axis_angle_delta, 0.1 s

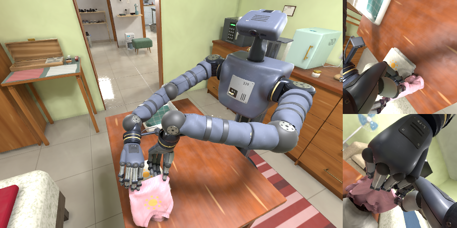R 766 71 157, 42 41 -81, 23 82 53, 1, tips 16 37 125, 23 54 126, 6 53 128, -12 47 121, -28 49 109. L 671 98 157, 42 41 -81, 22 82 53, 1, tips 15 -35 125, 21 -51 126, 1 -51 126, -13 -47 121, -28 -49 109. Base. Camera 858 382 679, -49 -63 -60, -79 62 0

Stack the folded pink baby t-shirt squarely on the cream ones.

right position: -0.3 -1.4 -0.1; rotation: 0.39 0.74 0.54 1.5; gripper: 0.0; thumb: 0.4 3.7 -2.0; index: -0.4 -2.3 -1.1; middle: -0.1 -1.6 -0.9; ring: 0.0 0.0 0.0; little: 0.0 0.0 0.0
left position: -0.4 -1.3 0.0; rotation: 0.48 0.64 0.60 0.7; gripper: 0.0; thumb: 0.5 -3.9 -2.0; index: -0.2 2.3 -1.1; middle: 0.4 1.2 -0.5; ring: 0.0 0.0 0.0; little: 0.0 0.0 0.0
base: 0.0 0.0 0.0
